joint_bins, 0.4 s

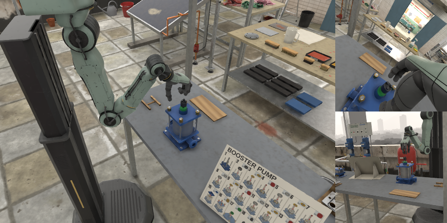R joints 7 1 145 20 -109 -16, 459 42 317, 3 4 -100, 92 38 4, 69, tips 19 12 149, 31 100 150, 9 100 150, -13 48 80. Torso joints 822. Base. Camera 222 -912 1049, 15 74 -65, 98 -19 0

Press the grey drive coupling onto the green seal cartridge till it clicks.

128 127 130 129 127 129 154 128 128 128 128 128 128 128 128 128 128 128 128 128 128 128 128
